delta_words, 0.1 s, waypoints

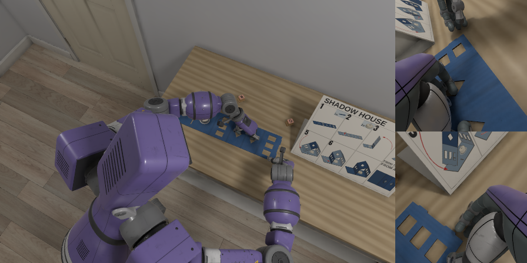R 290 1122 381, -36 75 56, 89 45 -3, 32, tips 15 23 124, 21 70 125, 4 70 125, -12 71 122. L 181 1164 508, 0 100 0, -89 0 45, 27, tips 16 -17 106, 16 -76 107, 6 -43 75, -10 -40 66. Base. Camera 1160, -3 91 42, 100 3 0

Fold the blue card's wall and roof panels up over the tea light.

R away 1 tipaway 0 open 1t500499500i500500500m500499499 L left 1 down 3 tipaway 0 close 9t501492500i501508501m500500500r500500500 B500500499
